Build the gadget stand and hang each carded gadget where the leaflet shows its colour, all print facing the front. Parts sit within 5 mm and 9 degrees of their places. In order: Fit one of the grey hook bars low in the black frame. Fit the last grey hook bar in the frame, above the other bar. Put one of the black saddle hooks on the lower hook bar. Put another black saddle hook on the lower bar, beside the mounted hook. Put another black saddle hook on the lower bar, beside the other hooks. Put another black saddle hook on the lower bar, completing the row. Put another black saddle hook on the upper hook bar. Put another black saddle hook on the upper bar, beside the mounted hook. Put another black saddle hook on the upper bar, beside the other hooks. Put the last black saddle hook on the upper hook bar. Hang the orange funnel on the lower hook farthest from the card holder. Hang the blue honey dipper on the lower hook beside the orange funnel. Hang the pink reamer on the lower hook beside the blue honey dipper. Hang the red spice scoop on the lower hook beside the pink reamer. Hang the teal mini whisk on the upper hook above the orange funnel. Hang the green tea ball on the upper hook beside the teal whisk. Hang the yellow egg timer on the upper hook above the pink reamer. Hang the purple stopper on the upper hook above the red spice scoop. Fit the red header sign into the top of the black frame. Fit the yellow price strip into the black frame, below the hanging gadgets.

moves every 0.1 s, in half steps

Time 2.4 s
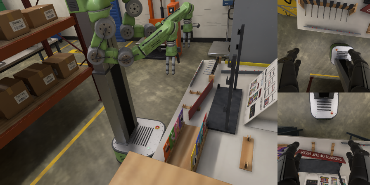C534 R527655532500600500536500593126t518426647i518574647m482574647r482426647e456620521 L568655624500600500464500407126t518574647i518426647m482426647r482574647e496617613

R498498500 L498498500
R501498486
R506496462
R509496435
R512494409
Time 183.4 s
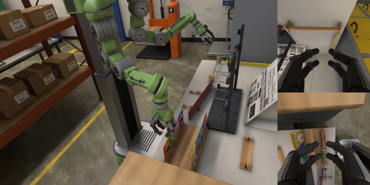C534 R499668407499600500412499547019t518479646i518514645m482514645r482486645e459613472 L612659620558576471545500589024t519520647i518480647m482480647r482520647e509629605

R498540498t500512497i500488495m500488495r500512495
R498538500498498498500t500501501i500503501m500503501r500497501
R496534500t500501500i500499500m500499500r500501500
R496520502t500496502i500509503m500509503r500491503
R498506502500500500500
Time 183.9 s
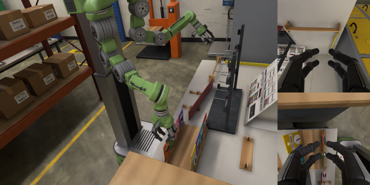C534 R499676407500600500411500546017t518482646i518515646m482515646r482485646e458618472 L611659621557577471545500589024t519520647i518480647m482480647r482520647e509629605

L498498500
hold
hold
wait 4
R496498502
hold
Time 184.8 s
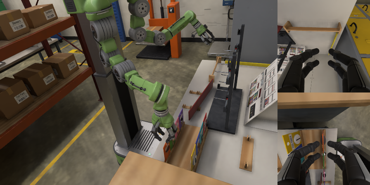C534 R499676407500600500411500545020t518482647i518518646m482518646r482482646e458618472 L611659620557577471545500589024t519520647i518480647m482480647r482520647e509629605

R496498500
hold
hold
R500516498
R500532496
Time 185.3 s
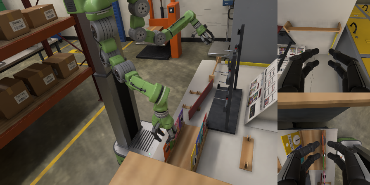C534 R499679406500600500411500545020t518482647i518518646m482518646r482482646e458618472 L611659620557577471545500589024t519520647i518480647m482480647r482520647e509629605

R500534496500500498500
R498530498
R498526500
R498522502
R500512500
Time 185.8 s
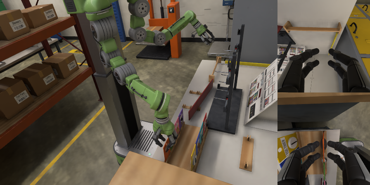C534 R499686406500600500411500546020t518482647i518518646m482518646r482482646e459622472 L611659620557577471545500589024t519520647i518480647m482480647r482520647e509629605

hold
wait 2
Rt500505500i500496500m500496500r500504500
hold
Rt500505500i500496500m500496500r500504500
Rt500505500i500496500m500496500r500504500
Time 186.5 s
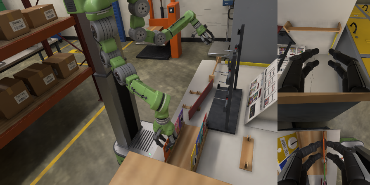C534 R499686406500600500411500545012t518487647i518514646m482514646r482486646e459622472 L611659620557577471545500589024t519520647i518480647m482480647r482520647e509629605

Rt500505500i500496500m500496500r500504500
Rt500505500i500496500m500496500r500504500
Rt500505500i500496500m500496500r500504500
Rt500505500i500496500m500496500r500504500
Rt500501500i500495500m500495500r500505500
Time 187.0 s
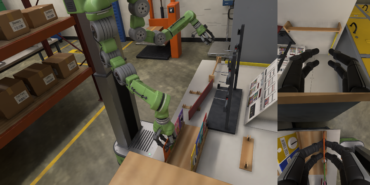C534 R499686406500600500411500545001t518493647i518510647m482510647r482491646e459622472 L611659620557577471545500589024t519520647i518480647m482480647r482520647e509629605

Ri500501500m500501500r500505500
Rt500508496i500491496m500491496r500508496
Rt500520490i500475486m500475486r500524486
Rt500529482i500462473m500461473r500535474
Rt500529480i500459470m500460470r500537472
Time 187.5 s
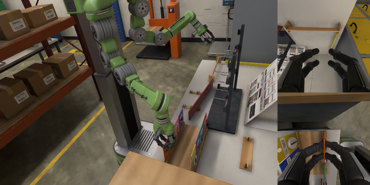C534 R499686406500600500411500545000t518496646i518508646m482507646r482495645e459622472 L611659620557577471545500589024t519520647i518480647m482480647r482520647e509629605

hold
R498498502m500461471
hold
Rt500528481r500536473
hold
R498486502
R498466502
R508452497
R526448487
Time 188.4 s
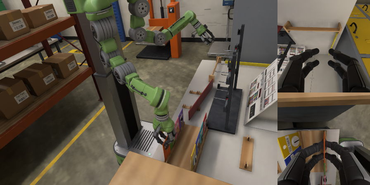C534 R500680406501600500411501545000t518496646i518508646m482507646r482495645e459620471 L611659620557577471545500589024t519520647i518480647m482480647r482520647e509629605

R545450493498500498500
R557456514497500494500
R563462549495500489500
R563466585494500485500
R561474611492500483500
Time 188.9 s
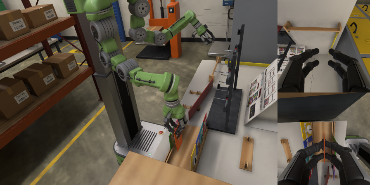C534 R516669414508600496411509545000t518496646i518508646m482507646r482495645e462618476 L612659620557577471545500589024t519520647i518480647m482480647r482520647e509629605

R562480621494500485500
R564490621495500487500e486516561
R566498620497500490500e493510550
R566504620
R564506619501498494500
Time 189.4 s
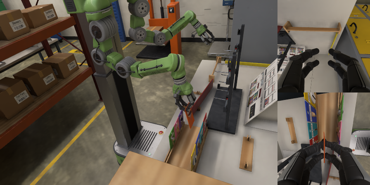C534 R534667446517598490413520545000t518496646i518508646m482507646r482495645e459623492 L611659621557577471545500589024t519520647i518480647m482480647r482520647e509629605

R564506619501498494500
R566504620499500494500
R566504618499500494500
R568504618501500494500
R570506616501500494500
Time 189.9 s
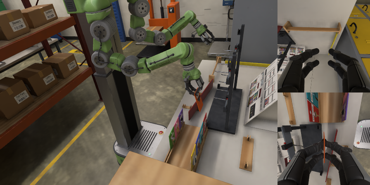C534 R552668478522597488414525544000t518496646i518508646m482507646r482495645e465625499 L611659621557577471545500589024t519520647i518480647m482480647r482520647e509629605

R572506616499500494500
R572506614
R575506612500498496500
R575506612501498494500
R573506610499500494500
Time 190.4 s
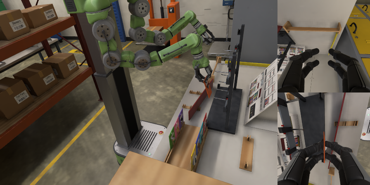C534 R573670509525596487414528543000t518496646i518508646m482507646r482495645e482623509 L612659621557577471545500589024t519520647i518480647m482480647r482520647e509629605

R566504599
R560504581500500496500
R551504554
R544504525500498496500
R538504502
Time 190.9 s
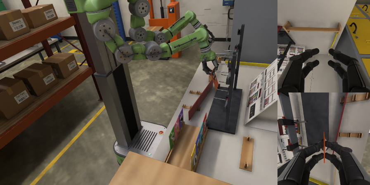C534 R589672528526595485415530543000t518496646i518508646m482507646r482495645e497615519 L612659621557577471545500589024t519520647i518480647m482480647r482520647e508629605

R535504490
R526502487
hold
R500498496
R496498498500500498500
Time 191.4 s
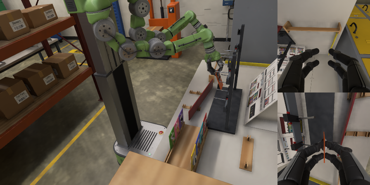C534 R595673527527595486415531543000t518496646i518508646m482507646r482495645e502612519 L612659621557577471545500589024t519520647i518480647m482480647r482520647e508629605

hold
hold
hold
hold
hold
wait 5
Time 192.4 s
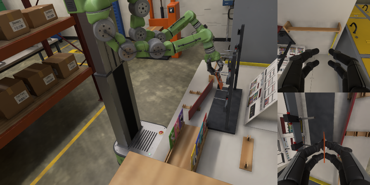C534 R595673527528595486415531543000t518496646i518508646m482507646r482495645e502613518 L612659621557577471545500589024t519520647i518480647m482480647r482520647e508629605

R503498494
R509498489500498500500
R511498487500496502500
R513496489
R513498491
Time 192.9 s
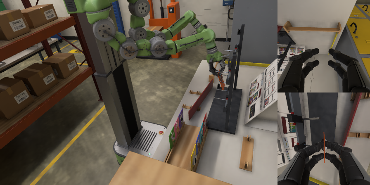C534 R598673524527595486414530541000t518496646i518508646m482507646r482495645e505610518 L612659621557577471545500589024t519520647i518480647m482480647r482520647e508629605

R513500491498500496500
R515504490495500489500
R517506488494500483500
R517504488490500479500
R517502488490500479500
